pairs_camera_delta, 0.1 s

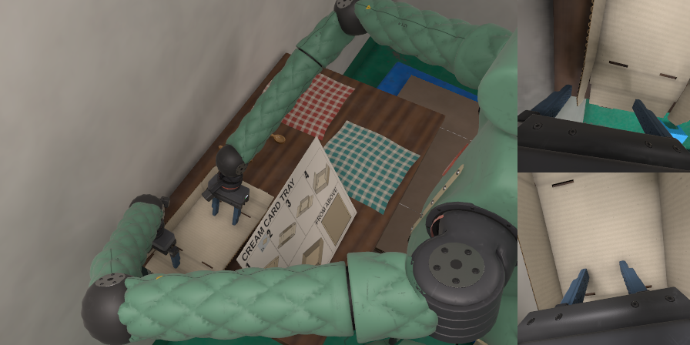R -96 125 1790, -12 75 65, -87 -39 29, 56. L -273 219 1685, 1 59 81, 85 43 -32, 110. Base. Camera 1534, -1 -59 -81

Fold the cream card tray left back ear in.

R: position x=+1 y=+5 z=+5 rotation rx=-0.2 ry=+0.0 rz=+0.0 grip=-1 | L: position x=+1 y=+11 z=+10 rotation rx=+0.0 ry=-0.2 rz=+0.0 | base forward=+0 left=+0 turn_left=+0.0
